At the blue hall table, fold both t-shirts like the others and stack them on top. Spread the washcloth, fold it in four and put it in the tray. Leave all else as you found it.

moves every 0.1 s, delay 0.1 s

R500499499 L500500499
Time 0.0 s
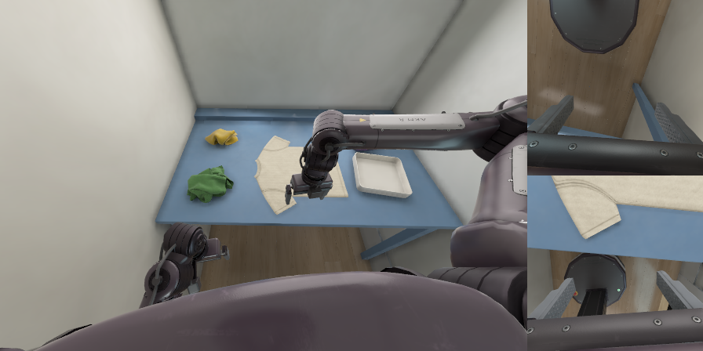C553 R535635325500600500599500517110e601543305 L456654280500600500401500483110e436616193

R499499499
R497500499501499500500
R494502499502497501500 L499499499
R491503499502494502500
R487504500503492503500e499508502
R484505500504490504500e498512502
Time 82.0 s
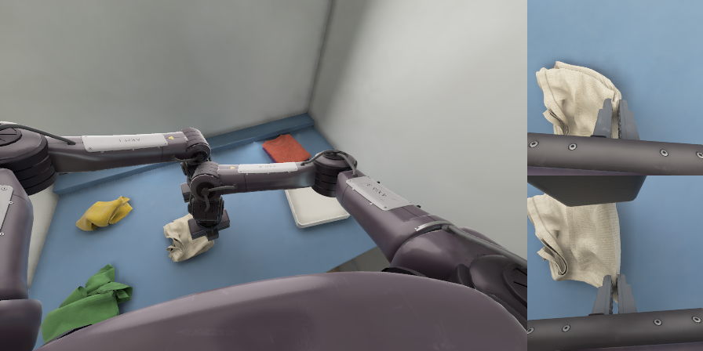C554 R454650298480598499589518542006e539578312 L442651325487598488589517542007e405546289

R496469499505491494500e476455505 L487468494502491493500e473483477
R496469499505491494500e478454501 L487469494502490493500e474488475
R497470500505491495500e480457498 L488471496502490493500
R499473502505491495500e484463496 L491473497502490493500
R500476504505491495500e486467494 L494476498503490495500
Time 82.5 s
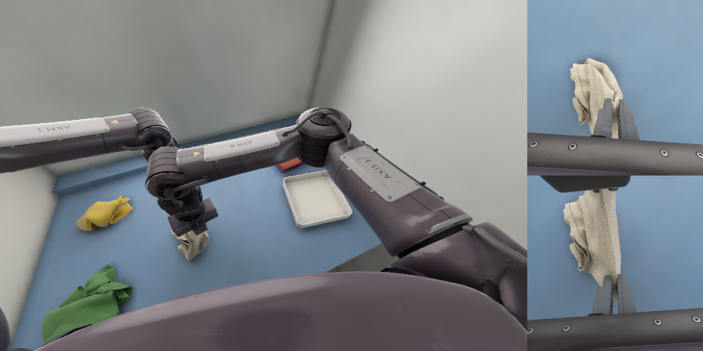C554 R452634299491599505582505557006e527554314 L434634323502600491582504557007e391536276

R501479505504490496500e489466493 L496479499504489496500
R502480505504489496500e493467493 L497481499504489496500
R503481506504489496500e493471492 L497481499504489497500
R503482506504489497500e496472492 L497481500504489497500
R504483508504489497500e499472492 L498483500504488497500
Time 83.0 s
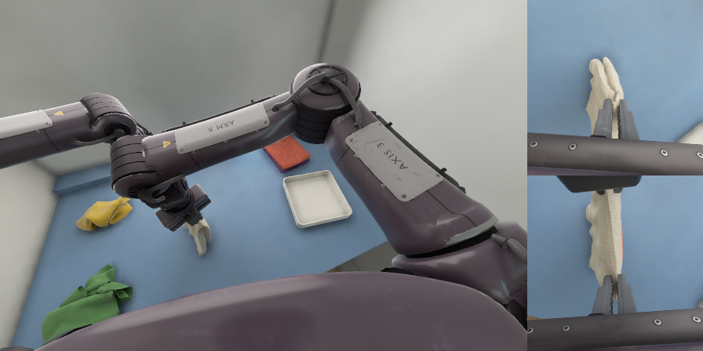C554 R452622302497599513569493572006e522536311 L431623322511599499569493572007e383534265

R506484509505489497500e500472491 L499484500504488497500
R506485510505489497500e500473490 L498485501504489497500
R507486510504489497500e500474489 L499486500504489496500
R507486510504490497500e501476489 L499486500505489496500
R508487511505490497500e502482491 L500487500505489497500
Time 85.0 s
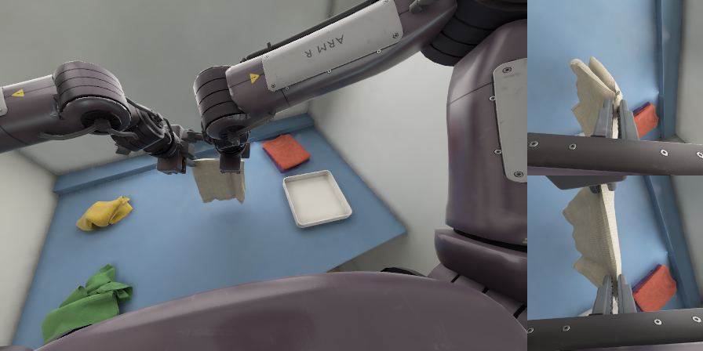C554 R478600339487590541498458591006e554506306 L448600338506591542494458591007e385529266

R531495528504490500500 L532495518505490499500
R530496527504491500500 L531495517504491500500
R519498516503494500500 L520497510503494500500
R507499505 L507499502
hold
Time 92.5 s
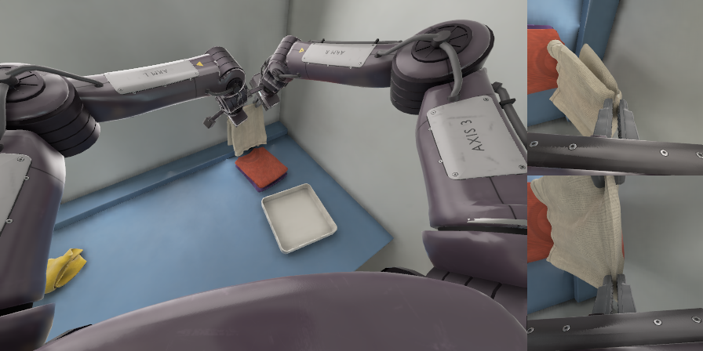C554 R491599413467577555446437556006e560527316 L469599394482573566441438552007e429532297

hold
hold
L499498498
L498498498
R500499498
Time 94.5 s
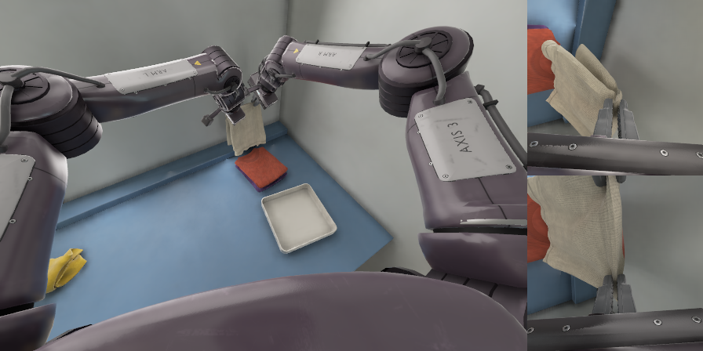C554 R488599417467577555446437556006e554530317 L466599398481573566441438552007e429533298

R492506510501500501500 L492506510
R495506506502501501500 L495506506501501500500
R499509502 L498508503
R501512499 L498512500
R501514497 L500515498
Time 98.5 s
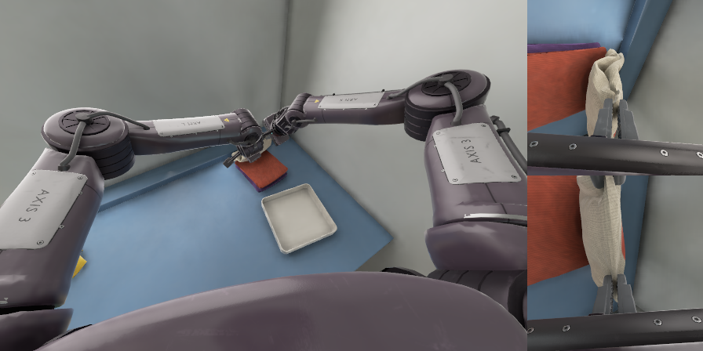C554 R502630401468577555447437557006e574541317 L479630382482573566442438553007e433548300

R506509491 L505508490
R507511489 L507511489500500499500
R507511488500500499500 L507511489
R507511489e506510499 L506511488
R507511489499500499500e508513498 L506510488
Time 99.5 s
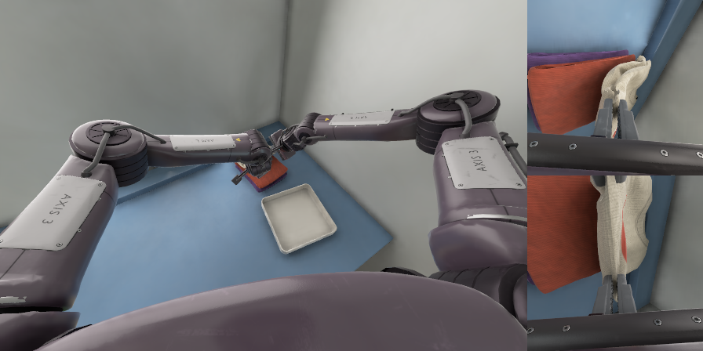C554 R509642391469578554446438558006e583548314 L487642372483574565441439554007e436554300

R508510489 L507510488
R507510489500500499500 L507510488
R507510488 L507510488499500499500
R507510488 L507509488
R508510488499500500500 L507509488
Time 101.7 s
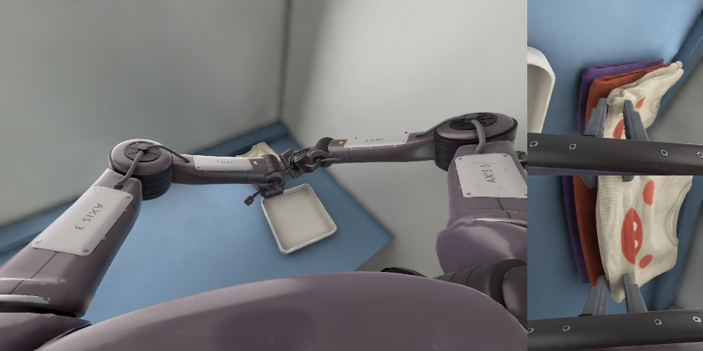C554 R519654379470578554446439558025e593555309 L496654359484575565441440554024e443564300

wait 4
R502490495495500498500 L503490495496501498500
R505481491490499496500 L505481492491501496500e495487502
R503475492489499495500 L502476493489501496500
R500474495489500495500 L497474494489501496500
R497474497489500495500 L494474495490500495500
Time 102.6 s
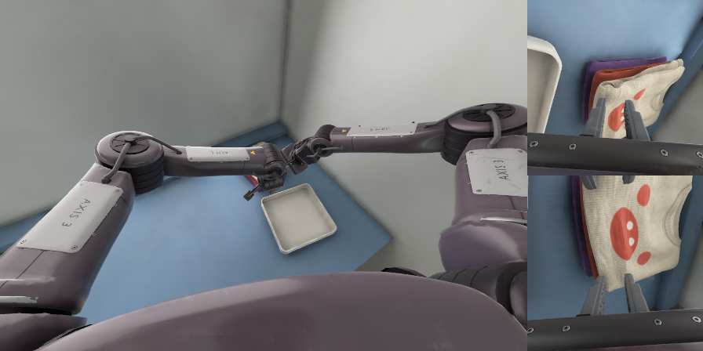C554 R521648376473585545443448564025e594549309 L498647357488582556439449561024e440558300

R496475497490500495500 L493476494490500495500
R495476496492501496500 L492477494493502497500
R494477495495502498500e488487505 L489478493495502499500
R492480492496502499500e489488504 L487480491496502499500
R489481490497502499500 L485481490496502499500e484482497
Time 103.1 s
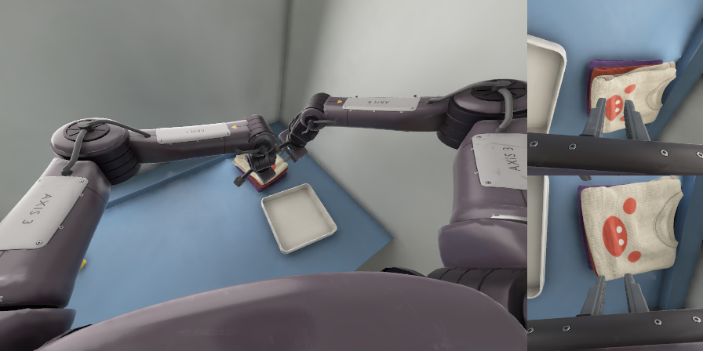C554 R519635375480593531441463572025e589541311 L494635355495590543438463569024e431552300

R486482489497502499500 L480482489497502500500e482477495
R483482488497502499500 L478483488497502499500e479482494
R482485486496502499500 L477486486496503499500e476482491
R483487486496501499500 L477487486496503499500e479482491
R489492491498501499500 L485492490e488488494
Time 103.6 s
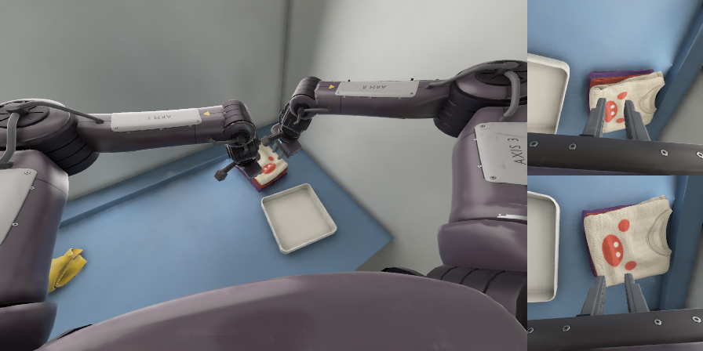C554 R511626369482595525443469576025e583536313 L484625349498593538441469574024e419541296

R496497496 Le496497498
hold
hold
hold
hold
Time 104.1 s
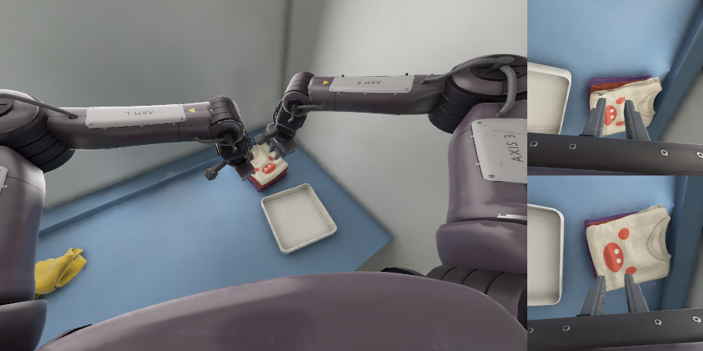C554 R509624367483596524444471577025e581535314 L481624347499593536441471576024e416538294

B498500503
B494502513
B487504528
B480506542
B474507553
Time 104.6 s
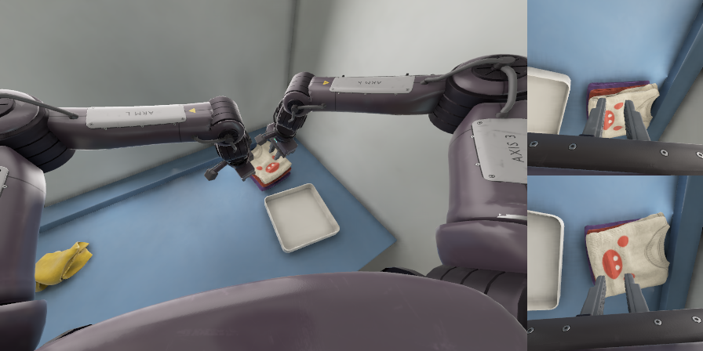C554 R509624366483596523444471578025e581535312 L480624346499594535442471576024e415538293

B470508562
B467508569
B465508572
B465508572
B467508569
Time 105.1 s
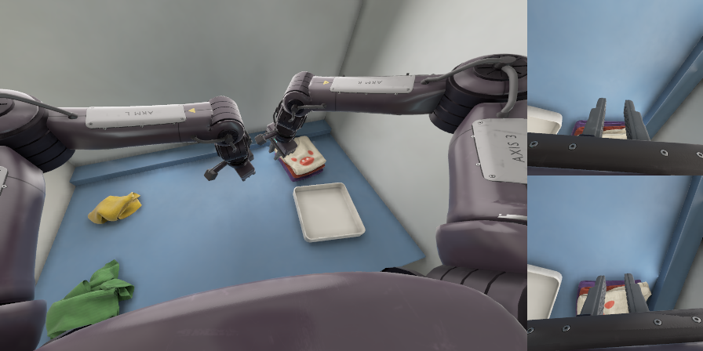C554 R509624367483596524444471577025e582535313 L481624346499593536441471576024e417538294

B470508563
B474507555
B479505544
B485504531
B492502516
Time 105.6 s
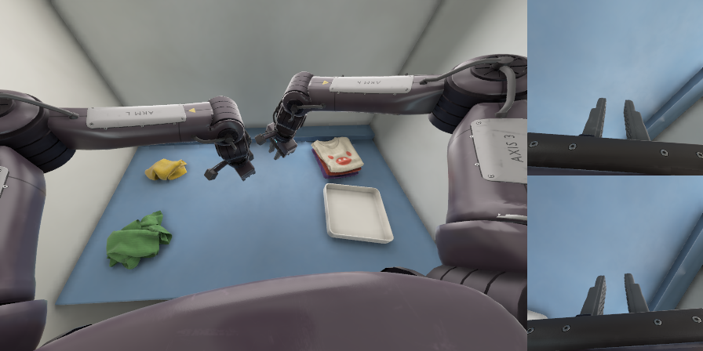C553 R509624368484596524444471577025e582535314 L481624347500593536441471576024e417538295

hold
hold
hold
hold
hold
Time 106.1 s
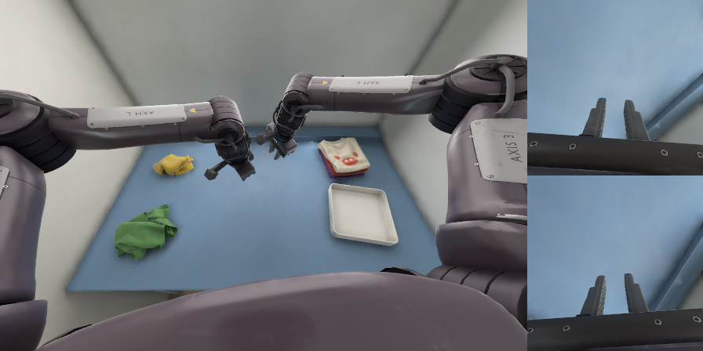C554 R509624367483596523444471578025e581535313 L481624347499594535441471576024e416538294

hold
hold
hold
hold
hold
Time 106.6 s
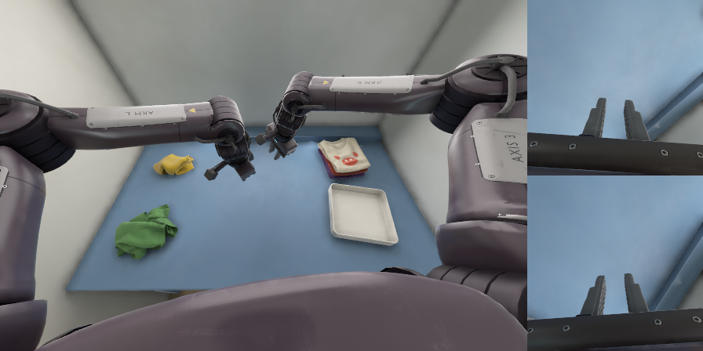C554 R509624367483596524444471577025e581535314 L481624347499593536441471576024e416538295

R505500490500503500500 L481500492498503501540
R510500481500507500500 L462500485496506503540
R511500478501508500500 L454500483496507503540
R510501478501507500500 L455500483496508503540
R511502479500507500500 L456501484495507503540e469496478
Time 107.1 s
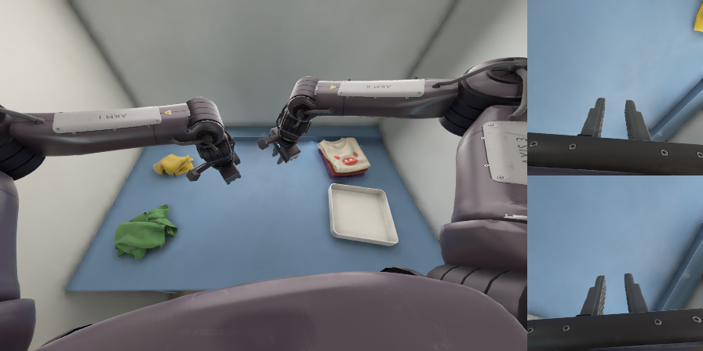C554 R513624361485596525450470582025e586535312 L468624342499595531448472581034e405538289

R512502480499508500500 L457501484495507503540e472496477
R513502480500508500500 L457501484495507503540e473499476
R513501479500508500500 L456500484496507503533e475500475
R512501479500508500500 L456500483496507503500e477499474
R512502479500507500500 L456501483495507503500
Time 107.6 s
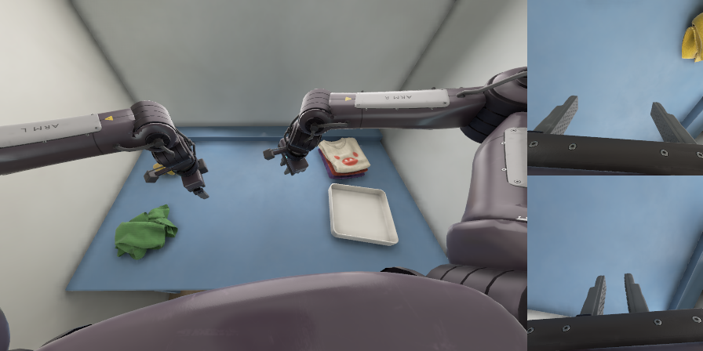C554 R520626350489595527463470588025e594536308 L444625333498597523461478589106e389537275

R512502479500507500500 L456501484495507504500
R512501479500508500500 L457500485496507504500
R512501479500508500500e507499495 L457501484496507503500
R513502479500507500500e507497494 L456501483495507503500
R513502479500507500500e507499494 L456500484495507503500
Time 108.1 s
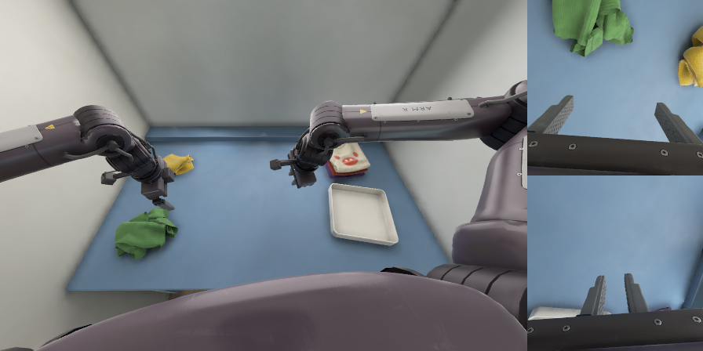C554 R526627340492595529476470592025e600537304 L420626325495599516476484596110e378538259

R513502479499508500500e506502495 L457500484496507504500
R512501479499508500500e505503496 L457500484496507504500
R513502479500508500500 L456500484495507504500
R513502479500507500500 L457501484495507503500
R512502481500507500500 L460501485496507503500
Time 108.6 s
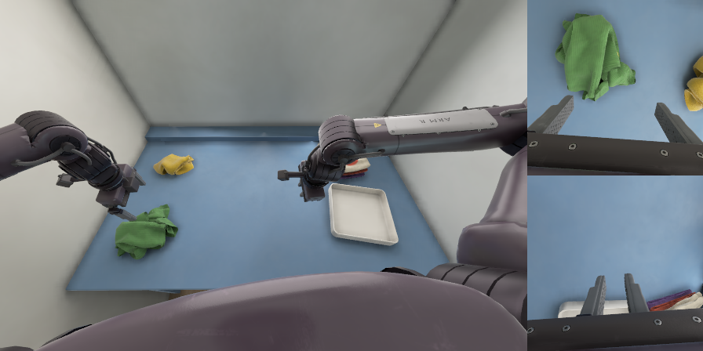C554 R533628329496595530490470595025e605538301 L396626317490599508490491599110e373540246

R507501488 L476499491498504502500
L492499496
R502500499 L500499500500500501500
L502499500
L502500500500499500496
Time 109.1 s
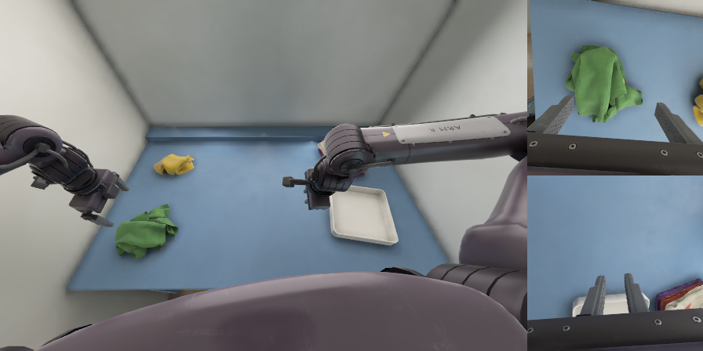C553 R536628324498595530496470595025e607539299 L384626313488599505496495600110e372541241

L500509502500495498500
L498519506499490497500
L498523508499488497500e505500519
L499523508500488496496
L499522508500488496500
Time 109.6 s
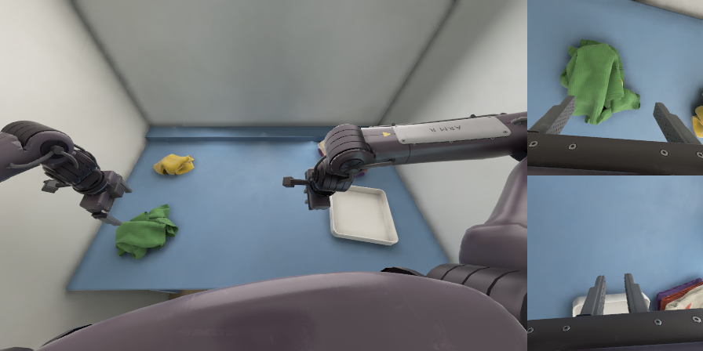C553 R536628324498595530496470595025e607539299 L384634315491600502484497599106e373542246

L499523507499488496496
L499523507499488496500
L499521507500488496496
L499512504500493498500
L500503501500498500496
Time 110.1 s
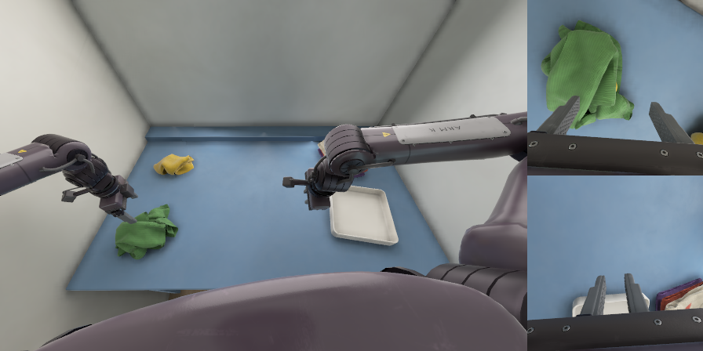C554 R536628324498595530496470595025e607539299 L383647320499600499461500592094e375546253

hold
L501498498501500500496
hold
L501499499500500500496
hold
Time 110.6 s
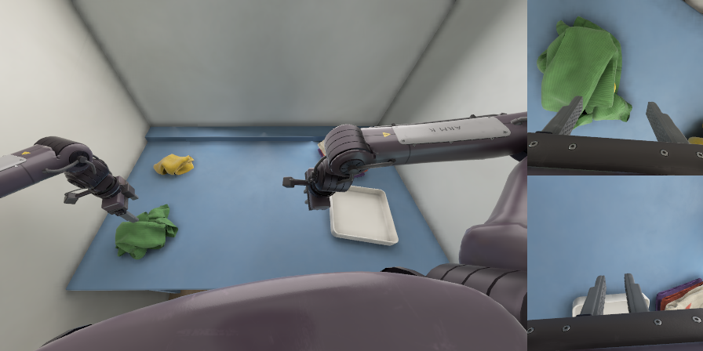C554 R536628324498595530496470595025e607539299 L382648320500600500460500591086e375546253

L501499499500500500496
hold
L500499499500500500496
hold
L501499499500500500496
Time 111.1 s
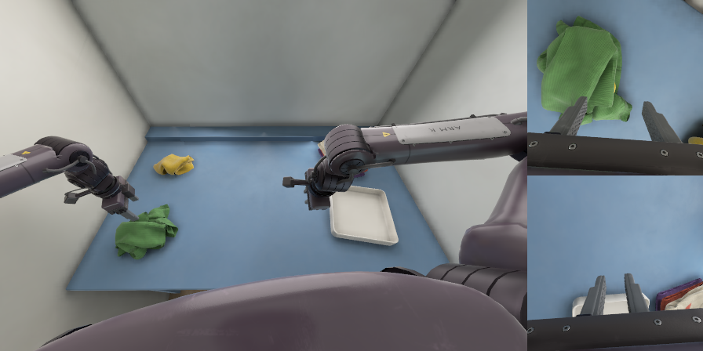C554 R536628324498595530496470595025e607539299 L382648320500600500459500591074e375546253

hold
L501499499500500500496
hold
L501499499500500500496
hold
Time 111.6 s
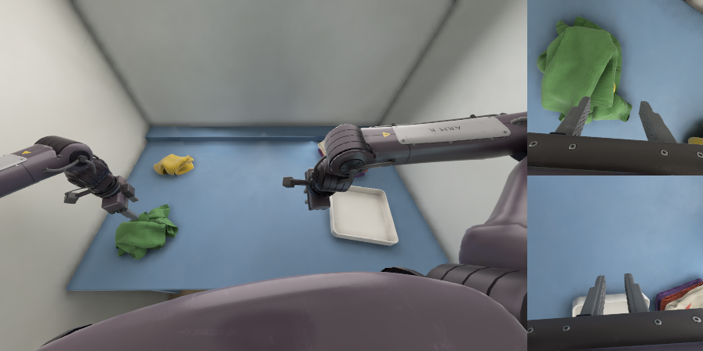C554 R536628324498595530496470595025e607539299 L383648320500600499459500591066e375546254

L501499499500500501496
hold
L501499499500500500496
hold
L500499499501500500496
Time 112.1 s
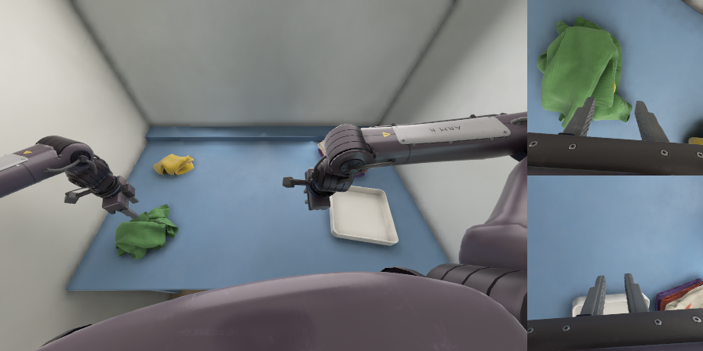C554 R536628324498595530496470595025e607539299 L383648320499600499460500591054e375546254

hold
L501500499500500500496
L501506499
L501512498500500500496
L501515498
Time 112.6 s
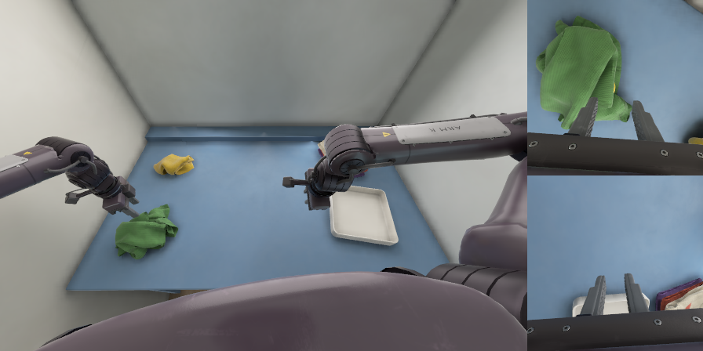C554 R536628324498595530496470595025e607539299 L383649320500600500459500591046e375547254

L500515499500500500496
L500515498
L501514498500500500496
L501508498501500500495
L501502499
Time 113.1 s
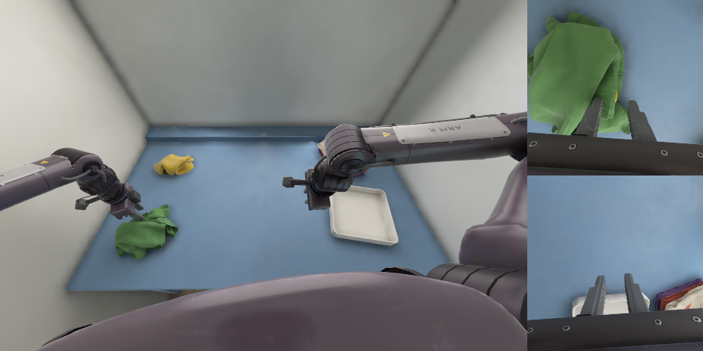C554 R536628324498595530496470595025e607539299 L383658320500600499459501591034e376550256

L501499499500500500500
hold
hold
hold
hold
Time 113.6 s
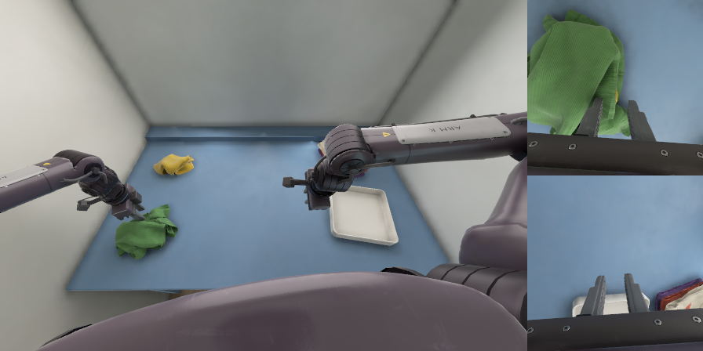C554 R536628324498595530496470595025e607539299 L383658320500600500459500591033e376551256

hold
L502499499
hold
hold
hold
L501499499500500500495
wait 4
